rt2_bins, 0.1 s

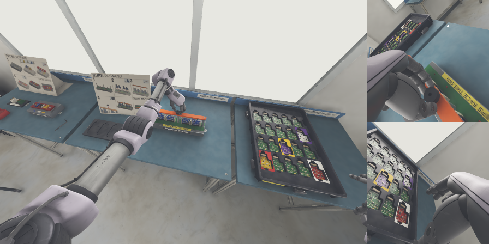R 594 -448 251, 30 -21 -93, 95 12 28, 96, tips 15 -12 123, 26 105 124, 5 106 125, -16 106 122, -40 102 103. L 642 347 162, 0 -1 -100, -11 99 -1, 22, tips 11 -28 124, 22 -66 125, 5 -63 125, -12 -43 55, -28 -41 51. Base. Camera 223 40 744, 51 32 -80, 53 -85 0

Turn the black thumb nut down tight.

0 128 128 128 128 128 128 0 128 128 128 128 128 128 128 128 128 128 128 128 128 128 128 128 128 128 128 128 128 195 128 129 128 128 126 128 128 126 128 128 128 128 128 128 128 128 128 128
